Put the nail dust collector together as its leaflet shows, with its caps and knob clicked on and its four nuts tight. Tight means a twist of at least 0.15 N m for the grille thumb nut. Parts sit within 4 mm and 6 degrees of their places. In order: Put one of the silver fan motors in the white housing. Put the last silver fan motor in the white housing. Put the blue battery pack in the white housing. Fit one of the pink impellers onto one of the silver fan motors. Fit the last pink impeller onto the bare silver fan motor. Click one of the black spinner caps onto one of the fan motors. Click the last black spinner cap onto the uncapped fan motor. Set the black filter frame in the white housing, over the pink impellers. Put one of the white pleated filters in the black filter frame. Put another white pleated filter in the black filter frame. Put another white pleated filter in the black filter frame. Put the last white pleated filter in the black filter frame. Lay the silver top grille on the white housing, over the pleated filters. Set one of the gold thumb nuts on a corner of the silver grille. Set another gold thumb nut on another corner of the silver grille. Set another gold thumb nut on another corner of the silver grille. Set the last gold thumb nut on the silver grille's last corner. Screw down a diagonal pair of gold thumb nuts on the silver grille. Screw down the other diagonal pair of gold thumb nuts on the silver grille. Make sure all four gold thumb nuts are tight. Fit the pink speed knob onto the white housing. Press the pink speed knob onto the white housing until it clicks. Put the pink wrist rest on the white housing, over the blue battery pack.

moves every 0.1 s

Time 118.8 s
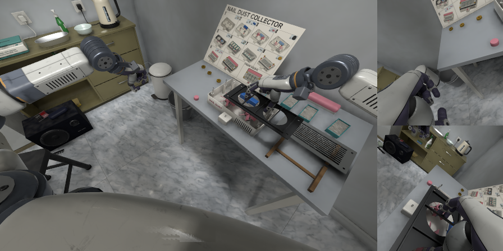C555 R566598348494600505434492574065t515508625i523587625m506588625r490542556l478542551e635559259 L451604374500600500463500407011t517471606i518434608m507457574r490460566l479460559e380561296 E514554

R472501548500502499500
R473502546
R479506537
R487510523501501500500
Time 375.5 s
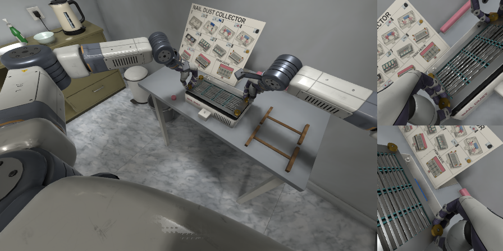C555 R565607360500600500514500599015t508532623i525560625m507563625r490543556l478542551e617557273 L503607382500600501425501434014t520468624i525437626m506440624r490458556l478458551e410554330 E523554

R501501500500492500500t504506499i499498499m500497499r500499500 L502500499500491500500t498495499i499504499m500502499
R502501500500485500500t499499500i500501500m501501500l500499501e507497493 L502499500500481500500t501501500i500499500m500499500r500501500e505497503
R502501499500480500500t499497500i500503500m501504500 L502500500500472500500t501503500i500496500m500497500r500501500
R502501499500480500500t499496500i500505500m500506500 L502500500500466500500t501504500i500494500m500495500
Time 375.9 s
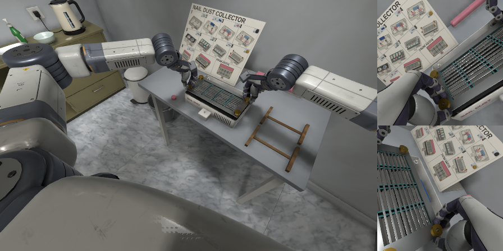C555 R566607360501600500497500600018t509530624i525563625m507564625r490542556l478541551e619556271 L503607382500600500441500419019t520470624i525435626m505439624r490458556l478458551e411553331 E523554

R501501500500486500500t503491500i500509500m500510500r500498503l501498502 L502501500500467500500t498509500i500491499m500490500r500501504l500502504
Rt507502501i499503501m499497501r500498510l501498508 L501501500500472500500t494497500i499505500m501497501r500501510l501503509
Rt507510499i499497500m499495499r500499509 L500501500500483501500t495495500i499505500m501498501l501502508e512497506
Rt505524494i498489498m499488497r500500503l501500503 Lt497495500i499508500m501499501
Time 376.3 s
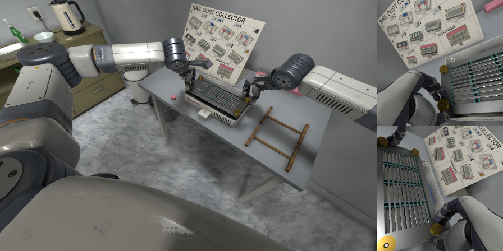C555 R566607360501600501485499599023t514529624i524567625m506569626r490540564l478539558e620556270 L504607381500600500474500403023t516472624i524435626m506432625r490460565l479461559e416554334 E523554

Rt504531488i498484495m499483493r500501497l501501498 Lt499499500i500502500m501500500
Ri498487496r500500497 Lt501487496i499507498m500507498r500500499l500500499
Rt504525490i498488496m500486494r500500497l501501498 Lt502473490i498513495m499514495r500500497l500500497
Rt504522492i498489497m500495498r500500497l500500498 L500501501500502500500t504465484i497518493m499516493l501500497
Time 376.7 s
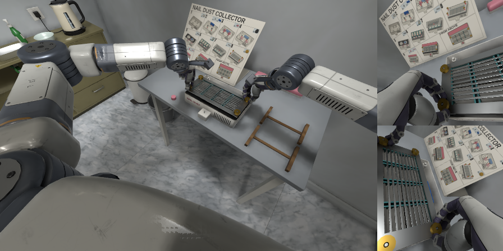C555 R566607360501600501485499599014t514533623i524564625m506561623r490541561l479540556e620557270 L503607381500600500475500403017t515469624i524437625m506437624r490459565l479461559e417553334 E523554

Rt504519493i498491497m500496498l500500498 L500500501500509500500t504467485r500500497
Rt503516494i498492498m500498499r500501497l500500498 L500500502500519499500t505466485i497518493r500500497l501499497
Rt503513495i499493498m500499499l500501498 L500500502500529499500t504470487i498517494m500510496
Rt503512497i499494499m500499500r500501498l500501498 L500500501500534500500t502475490i498515495m500507497r500500497l500500498
